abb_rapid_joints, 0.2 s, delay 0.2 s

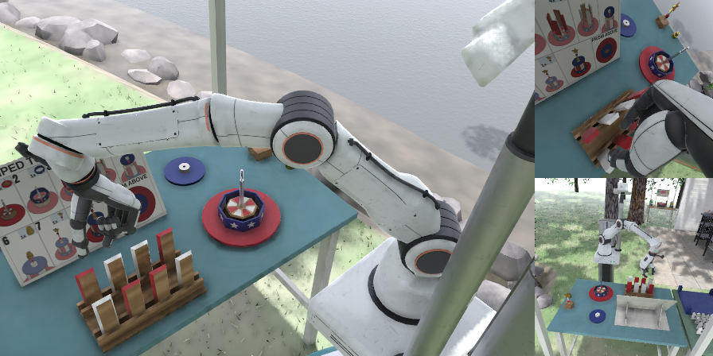R joints -45 42 62 -41 101 89, 548 470 1038, -15 39 -91, 25 -87 -42, 23, tips 22 35 177, 22 98 178, 9 62 106, -14 57 94, -31 56 84. Torso joints 573. Base. Camera -168 661 1857, 53 -51 -68, -66 -75 4
MoveAbsJ [-45.3,41.9,62.4,-40.8,100.5,88.9], vmax, fine, tool0;
g_MoveTo 23.5;
Set_thumb [21.8,35.1,177.1];
Set_index [21.8,98.1,178.3];
Set_middle [8.9,61.6,105.6];
Set_ring [-14.2,57.1,93.8];
Set_little [-30.8,55.8,84.4];
Set_torso [572.9];
Set_base [0.0,0.0,0.0];

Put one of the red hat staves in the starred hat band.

MoveAbsJ [-42.1,45.7,56.9,-33.3,108.7,105.5], vmax, fine, tool0;
g_MoveTo 23.9;
Set_thumb [21.9,34.7,177.1];
Set_index [21.5,98.5,178.3];
Set_middle [8.8,61.5,105.6];
Set_ring [-14.3,57.1,94.1];
Set_little [-30.4,55.8,84.4];
Set_base [-0.1,0.1,0.0];
